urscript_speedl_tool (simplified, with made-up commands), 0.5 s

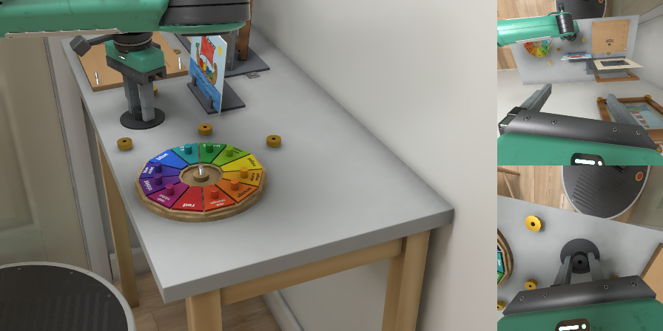R -202 565 1072, 0 100 0, -68 0 73, 31. L -58 75 1183, 0 100 0, -13 0 99, 110. Camera 1383, -1 54 84, 100 2 0

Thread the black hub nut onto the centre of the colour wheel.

right: speedl(in_tool([0.000, -0.002, -0.037, 0.00, 0.00, 0.00]), a=5)
right: rq_move(213)
left: speedl(in_tool([0.000, 0.000, 0.000, 0.00, 0.00, 0.00]), a=5)
left: rq_move(0)
